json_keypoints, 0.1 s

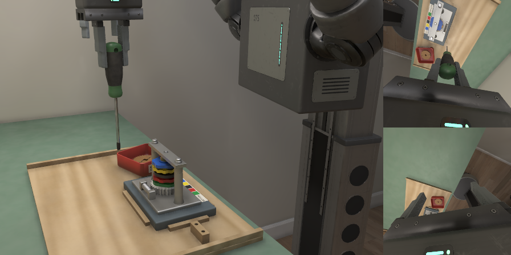R 529 -240 1169, 0 0 -100, -71 -70 0, 110. L 532 168 1143, -1 -1 -100, 94 33 -1, 31. Camera 589 906 1239, -26 -92 -30, -96 27 0
{"right": {"points": [529.2, -240.5, 1288.8, 575.7, -194.4, 1169.0, 483.1, -285.7, 1168.6]}, "left": {"points": [532.4, 168.5, 1263.1, 555.7, 176.1, 1142.9, 507.4, 159.3, 1143.4]}}

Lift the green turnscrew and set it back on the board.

{"right": {"points": [529.6, -240.5, 1288.5, 576.0, -194.4, 1168.7, 483.4, -285.7, 1168.3]}, "left": {"points": [557.9, 169.9, 1252.7, 571.0, 185.7, 1132.7, 543.9, 154.1, 1132.8]}}
